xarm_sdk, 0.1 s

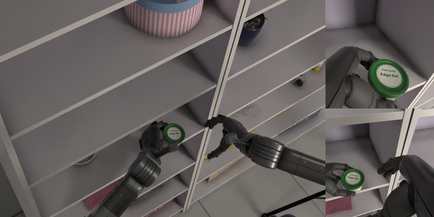R 491 145 166, -9 55 -83, 98 19 2, 82, tips 15 -2 125, 24 95 125, 6 96 125, -10 40 66, -21 39 60. L 532 263 48, 46 -52 -72, -79 -60 -8, 54, tips 15 -12 125, 23 -81 125, 6 -81 125, -10 -43 56, -22 -42 51. Camera -248 221 1539, 51 5 -86, 20 -98 6
right.set_servo_cartesian([491.2, 145.3, 165.7, 178.6, -33.8, 101.6])
right.set_gripper_position(728)
right.move_thumb(15.0, -1.7, 124.5)
right.move_index(23.6, 95.4, 125.4)
right.move_middle(6.0, 95.5, 125.3)
right.move_ring(-9.7, 40.2, 66.2)
right.move_little(-21.4, 39.1, 59.8)
left.set_servo_cartesian([531.6, 262.5, 48.4, -174.0, -43.4, -56.8])
left.set_gripper_position(480)
left.move_thumb(15.3, -12.0, 124.6)
left.move_index(22.9, -81.1, 125.4)
left.move_middle(5.7, -81.3, 125.0)
left.move_ring(-10.2, -43.3, 55.8)
left.move_little(-21.9, -41.6, 50.5)

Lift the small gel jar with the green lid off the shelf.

right.set_servo_cartesian([493.0, 152.7, 137.8, 182.4, -28.1, 101.9])
right.set_gripper_position(729)
right.move_thumb(15.2, -2.0, 124.3)
right.move_index(23.6, 94.9, 125.8)
right.move_middle(6.0, 95.7, 125.3)
right.move_ring(-9.7, 40.3, 65.6)
right.move_little(-20.7, 39.1, 59.1)
left.set_servo_cartesian([501.9, 215.5, 58.8, -177.6, -40.9, -59.4])
left.set_gripper_position(351)
left.move_thumb(21.3, -66.2, 103.6)
left.move_index(21.6, -52.2, 118.4)
left.move_middle(5.2, -52.6, 115.0)
left.move_ring(-10.5, -42.8, 56.0)
left.move_little(-21.4, -41.2, 51.4)
